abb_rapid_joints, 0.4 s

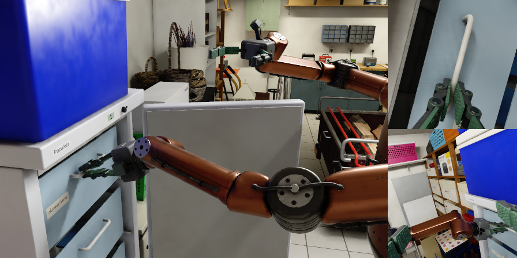R joints 52 82 -37 105 -23 31 -64, 585 -168 450, 46 88 -7, 89 -46 6, 138. L joints 71 18 -33 40 -158 32 -58, 955 43 149, 93 -16 -34, -34 0 -94, 9. Torso joints 639. Camera 470 871 573, 20 -93 -31, -98 -21 0
T_ROB_R: MoveAbsJ [52.2,82.1,-37.1,105.0,-23.5,31.0,-64.2], vmax, fine, tool0;
T_ROB_R: g_MoveTo 138.0;
T_ROB_L: MoveAbsJ [71.3,17.8,-33.4,39.8,-157.8,31.5,-58.4], vmax, fine, tool0;
T_ROB_L: g_MoveTo 8.9;
Set_torso [639.3];

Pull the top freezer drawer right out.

T_ROB_R: MoveAbsJ [67.4,86.4,-52.5,104.2,-33.9,32.1,-47.5], vmax, fine, tool0;
T_ROB_L: MoveAbsJ [62.3,24.5,-35.1,66.8,-164.3,46.0,-47.9], vmax, fine, tool0;
T_ROB_L: g_MoveTo 0.4;
Set_torso [638.5];
